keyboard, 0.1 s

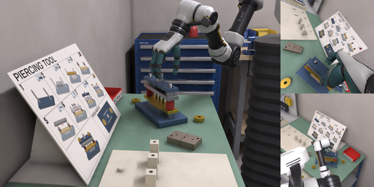R 87 238 937, 0 100 2, -84 1 -54, 53, tips 15 13 124, 23 81 126, 6 81 126, -10 42 63, -22 40 57. Base. Camera 1263, -1 31 95, 100 2 0

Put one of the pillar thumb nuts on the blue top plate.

> d9 f1 s9 q4 x1
